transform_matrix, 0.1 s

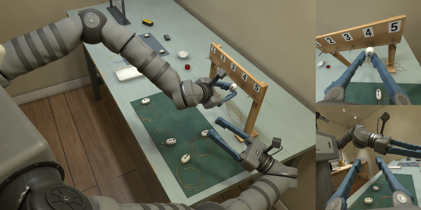R 571 -196 199, -24 90 35, 97 25 0, 47. L 744 -118 203, 90 -9 -42, -27 -87 -40, 17. Camera 41 -497 870, 48 53 -70, 73 -68 -1
right matrix: 0.085 0.967 -0.239 0.571 -0.342 0.254 0.905 -0.196 0.936 0.005 0.353 0.199; gripper: 0.047
left matrix: 0.335 -0.273 0.902 0.744 -0.479 -0.874 -0.086 -0.118 0.812 -0.403 -0.423 0.203; gripper: 0.017

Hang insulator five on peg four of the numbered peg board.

left matrix: 0.333 -0.273 0.902 0.751 -0.479 -0.874 -0.088 -0.120 0.812 -0.403 -0.422 0.202; gripper: 0.011
